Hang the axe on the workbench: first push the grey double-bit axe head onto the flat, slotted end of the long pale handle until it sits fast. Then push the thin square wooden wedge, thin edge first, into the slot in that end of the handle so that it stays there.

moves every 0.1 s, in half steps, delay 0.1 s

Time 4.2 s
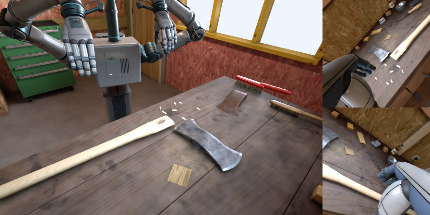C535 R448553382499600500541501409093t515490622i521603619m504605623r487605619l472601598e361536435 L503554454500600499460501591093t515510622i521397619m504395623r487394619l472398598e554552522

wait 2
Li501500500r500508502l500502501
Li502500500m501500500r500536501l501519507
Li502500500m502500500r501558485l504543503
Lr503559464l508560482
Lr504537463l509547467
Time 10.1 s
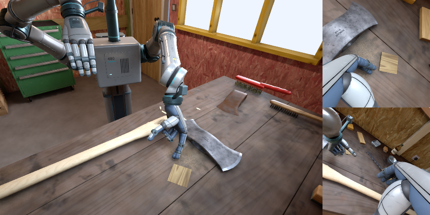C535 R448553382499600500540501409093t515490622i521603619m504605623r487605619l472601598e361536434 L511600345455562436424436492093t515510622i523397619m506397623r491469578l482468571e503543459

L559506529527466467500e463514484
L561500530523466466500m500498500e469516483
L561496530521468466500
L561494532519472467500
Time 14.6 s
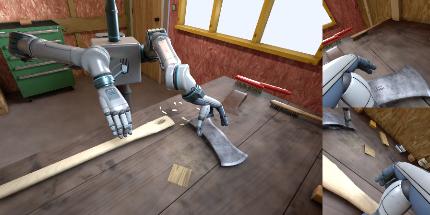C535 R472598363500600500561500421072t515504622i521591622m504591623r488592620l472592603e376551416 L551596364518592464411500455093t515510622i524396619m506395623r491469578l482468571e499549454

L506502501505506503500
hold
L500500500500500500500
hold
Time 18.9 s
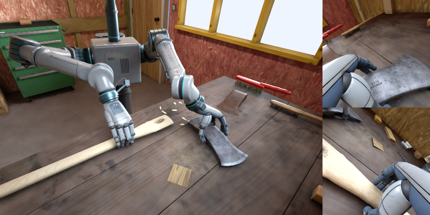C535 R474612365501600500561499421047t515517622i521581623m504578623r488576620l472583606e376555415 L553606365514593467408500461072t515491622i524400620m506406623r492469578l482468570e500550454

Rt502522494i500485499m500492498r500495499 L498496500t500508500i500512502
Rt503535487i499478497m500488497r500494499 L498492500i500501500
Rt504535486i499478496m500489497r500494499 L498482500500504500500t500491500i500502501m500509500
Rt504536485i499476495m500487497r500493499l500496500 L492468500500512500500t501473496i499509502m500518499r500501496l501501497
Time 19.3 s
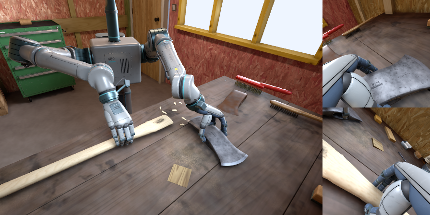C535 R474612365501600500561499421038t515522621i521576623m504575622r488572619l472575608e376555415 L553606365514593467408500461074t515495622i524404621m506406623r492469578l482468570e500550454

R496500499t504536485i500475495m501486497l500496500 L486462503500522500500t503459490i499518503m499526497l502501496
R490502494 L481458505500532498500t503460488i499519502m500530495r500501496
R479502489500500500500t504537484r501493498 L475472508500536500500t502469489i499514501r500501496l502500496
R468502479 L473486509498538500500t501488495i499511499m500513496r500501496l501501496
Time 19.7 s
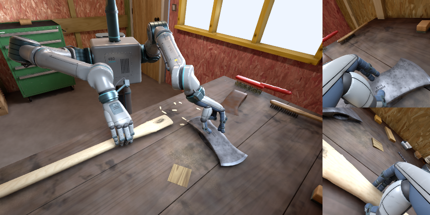C535 R473612364501600500561499421037t516522621i521575623m504574623r487571620l472571608e376555415 L551599366509593465403500475021t517459615i523419624m506426621r492470574l483469566e499542459

R465502474 L475494508498538500500t497534510i501487499m500488504r500500499l501500500e510454543
R477504481 L485498506500524500500t497534511i501498499m500496504r499498506l499499507
L497498503t498519507i501512499m500498503
Rm500487496r500495499 Lt499502501i500499499m500503501
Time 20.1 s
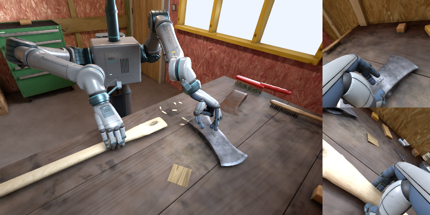C535 R467612360501600500561499421037t516522621i521575623m505573623r488571619l472571608e372556415 L545597368501593464400500500037t515478621i523421623m506429622r491469576l482469568e500533467

R500502498 L500502498500500500500t500496501i500500499m500504501l500499502
Lt500495500i500507499m500504500
Lt500495500i500505500m500505500
Lt500495500i500503500m500505500
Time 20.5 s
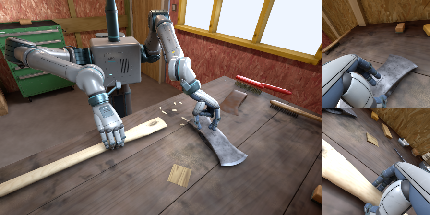C535 R467612360501600500561499421037t516522621i521575623m504573623r487571619l472571608e371556415 L545597368500593464400500500029t515474622i524427623m506433623r491468579l482468570e500533467

Lt500496500i500503500m500505500
Lt500496500i500503500m500505500
Lt500496500i500503500m500505500
Lt500496500i500503500m500505500
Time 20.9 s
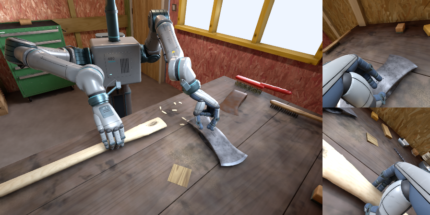C535 R467612360501600500561499421037t516522621i521575623m504573623r487571619l472571608e371556415 L545597368501593463400500500018t515469622i524432623m506440623r491468579l482468570e500533467

Lt500496500i500503500m500505500
Lt500496500i500503500m500505500
Lt500496500i500504500m500504500
Lt499496500
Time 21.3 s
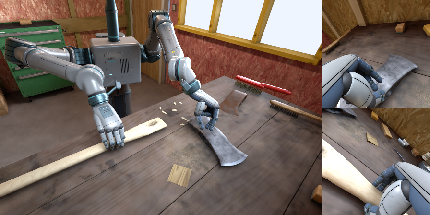C535 R467612360501600500561499421037t516522621i521575623m504573623r487571619l472571608e371556415 L545597368501593463400500500008t516464622i524436623m506446623r491468579l482468570e500533467

Lt499496500i500504500
Lt500508500i500497500m500488500
R498502499 L502500500500498500500t500521500i500485501m500477501
R492502494 Lt500532500i500477501m500468500
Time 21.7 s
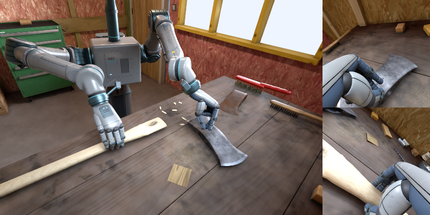C535 R467612360501600500561499421037t516522621i521575623m504573623r487571619l472571608e371556415 L545597368501593464400500500004t515462622i524439623m506446623r491468579l482468570e500533467

R483502488 L504502499500496500500t500538500i500466497m500465500
R475502481 L503504497500492500500i500473496m500471499
R470504478 L505504495500490500500t500516499
R470504477t502537484r501495499 L507504494502488500500t500506499
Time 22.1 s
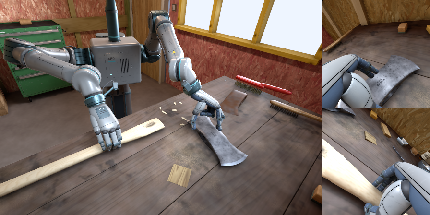C535 R464612358501600500561500421037t516522621i521575623m504573623r487571619l472571608e370557416 L546597368502593463400500496083t515502623i524404621m506404624r491468579l482468570e499534466

R470504478 L507504496502488500500
R470504478 L508506498500486500500
R468504477 L510506498500486500500
R468506477500500502500 L509504496500486500500
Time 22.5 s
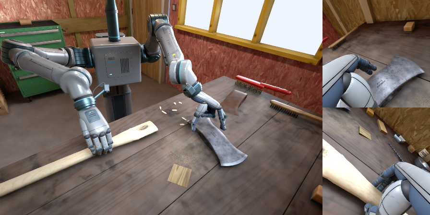C535 R458612353501600500561499421037t516522621i521575623m504573623r488571619l472571608e366558416 L548598367505593464401500487093t515508622i524398620m506397623r491468579l482468570e499537463

R472506478e488512501 L509504494502486500500
R475506481e486514501 L509506494502486500500
R480506484 L511506495500486500500
R487506491 L509504496500486500500
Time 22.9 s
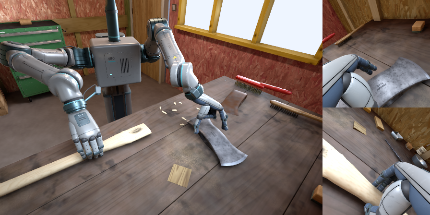C535 R452612349500600500561500421037t516522621i521575623m504573623r488571619l472571608e363561417 L550599367509593465403500476093t515508622i524398620m506397623r491468579l482468570e499541460

L509504496500488500500
R498506499 L507506496500488500500
L507504496500490500500
L505504497502492500500
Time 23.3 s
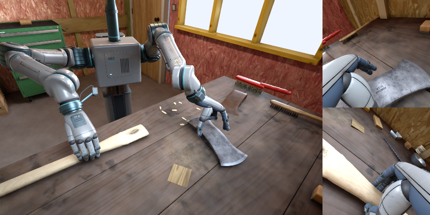C535 R450612348500600500561500421037t516522621i521575623m504573623r488571619l472571608e363561417 L552600366512593466406500467093t515508622i524398620m506397623r491468579l482468570e500545457

hold
L501504498500496500500
L502510500
L500518500
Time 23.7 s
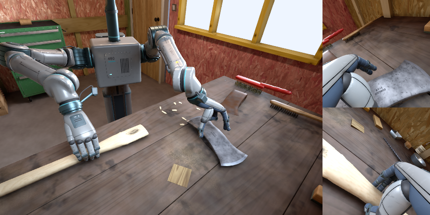C535 R450612348500600500561500421037t516522621i521575623m504573623r488571619l472571608e363561417 L553601366513593467407500463093t515508622i524398620m506397623r491468579l482468570e500548455

L500522500
L500526498
L500524498
L500518500
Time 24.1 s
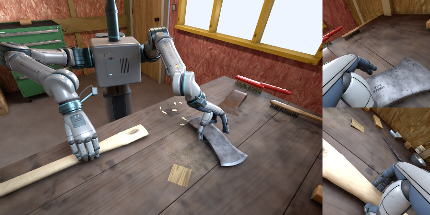C535 R450612347500600500561500421037t516522621i521575623m504573623r488571619l472571608e363561417 L553605366513593467407500463093t515508622i524398620m506397623r491468579l482468570e500549455

hold
hold
Lt500499500i500501500m500501500
L500502498t500495500i500504501m500504500
Li500503501
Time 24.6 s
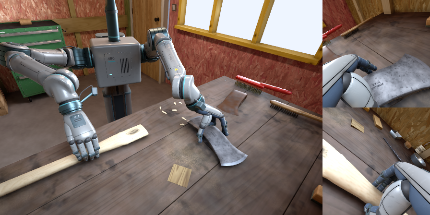C535 R450612347500600500561500421037t516522621i521575623m504573623r488571619l472571608e363561417 L553607366513593467407500463093t515508622i524399620m506397623r491468579l482468570e500549454

Lt500496500i500501501m500504500
Lt500496500m500504500
Lt500495500i500503501m500504500
Li500504501m500504500
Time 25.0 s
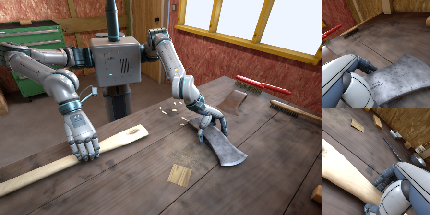C535 R450612347500600500561500421037t516522621i521575623m504573623r488571619l472571608e363561417 L553607366513593467407500463085t515502622i524401621m506402623r491468579l482468570e500549454

Lt500496500i500505501m500504500
Lt500496500i500499500m500504500
Lm500505500
Rt501537484r500496500 Lt500497500i500497499m500505500
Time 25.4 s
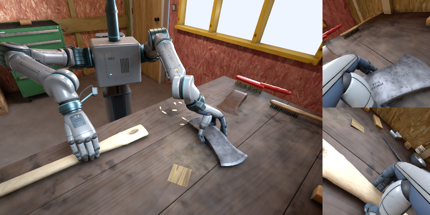C535 R450612347500600500561500421037t516522621i521575623m504573623r488571619l472571608e363561417 L553607366513593467407500463075t515496622i524403621m506408623r491468579l482468570e500549454

Lt500497500m500505500
Lm500505500
Rr501494499 Lt499500500m500499500
L500502498t500492500i500505501m500505499r500501498l501500499
Lt501477497i499513502m500513498r500501496l501501497
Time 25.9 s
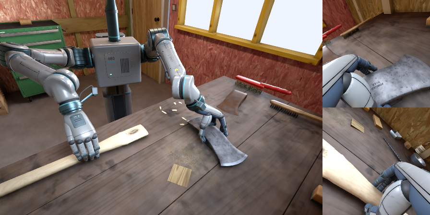C535 R450612347500600500561500421037t515522621i521575623m504573623r488571620l472571608e363561417 L553607366513593467407500463072t515493622i524402621m506411623r491468579l482468570e500549454

Lt503463492i499520503m500521496l502501496
Lt503464491i499519502m500521496r500501496l502501496
Lt504461488i498523501m500525494r500501496l502500496
Lm499524495r500501496l501501496
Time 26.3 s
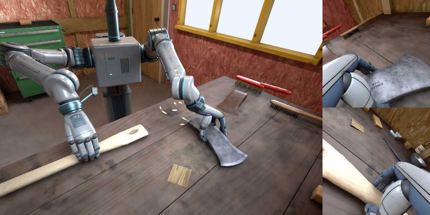C535 R450612347500600500561500421037t515522621i521575623m504573623r488571620l472571608e363561417 L553607366514593467407501463061t515487622i524407622m506415622r491469575l483469565e499549454

Lr500501496l501501496
Lr500501496l500501496
Lr500501496
Lr500501496
Li499521501m500523495r500501496l500499499
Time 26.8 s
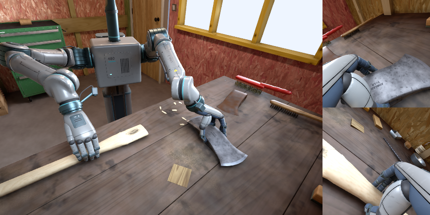C535 R450612347500600500561500421037t515522621i521575623m504573623r488571620l472571608e363561417 L553607366515593467407502463060t514487622i524408622m505416622r491471569l483470559e499549454

hold
Lr500500496l500499499
hold
hold
Lt505461488i498521501r500500497l501500500
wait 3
L500496498
L500492498
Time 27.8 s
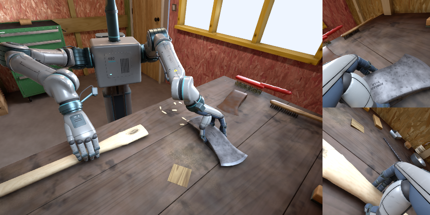C535 R450612347500600500561500421037t515522621i521575623m504573623r488571620l472571608e363561417 L553607366515593467407501463060t515487622i524408622m506416622r492472565l483469556e499549454

L500486498
L502482500
L502482500
hold
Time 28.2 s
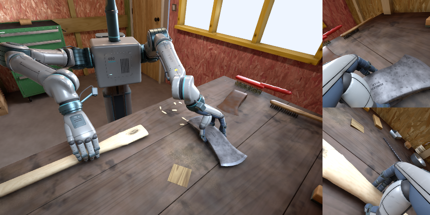C535 R450612347500600500561500421037t515522621i521575623m504573623r488571620l472571608e363561417 L553607365514594467407500463060t515488622i524409622m505416622r492472565l483469556e499549454

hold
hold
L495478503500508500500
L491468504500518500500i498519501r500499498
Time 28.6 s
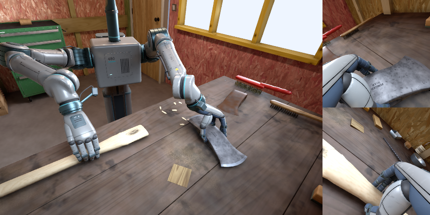C535 R450612347500600500561500421037t515522621i521575623m504573623r488571620l472571608e363561417 L553606365513594467407500463060t515488622i523409622m505416622r492472565l483469556e500549454

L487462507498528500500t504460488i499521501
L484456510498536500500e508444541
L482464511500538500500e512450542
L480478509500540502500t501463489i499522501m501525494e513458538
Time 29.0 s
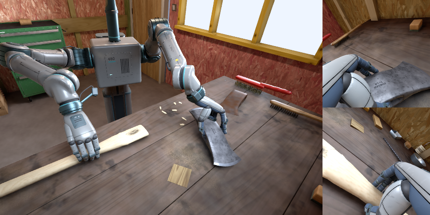C535 R450612347500600500561500421037t515522621i521575623m504573623r488571620l472571608e363561417 L551600366506593465401500484058t517485621i524409622m504415623r492471564l483469556e500540460

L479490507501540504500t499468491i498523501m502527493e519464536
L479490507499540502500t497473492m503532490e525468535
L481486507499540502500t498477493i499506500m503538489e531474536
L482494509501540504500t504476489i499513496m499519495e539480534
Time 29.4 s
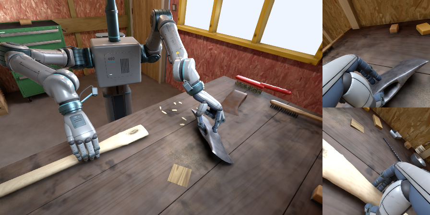C535 R450612347500600500561500421037t515522621i521575623m504573623r488571620l472571608e363561417 L547598368495593465402502517018t515464618i522429624m506433618r492471564l483469556e504531470

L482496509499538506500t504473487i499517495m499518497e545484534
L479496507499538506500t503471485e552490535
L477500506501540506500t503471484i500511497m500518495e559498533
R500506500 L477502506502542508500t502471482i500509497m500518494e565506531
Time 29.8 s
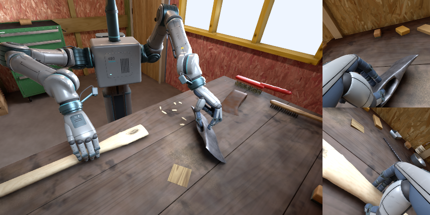C535 R450612347500600500561500421037t515522621i521575623m504573623r488571620l472571608e363561417 L544597370487594467410503544014t518464620i522435622m506434621r492471564l483469556e512528477

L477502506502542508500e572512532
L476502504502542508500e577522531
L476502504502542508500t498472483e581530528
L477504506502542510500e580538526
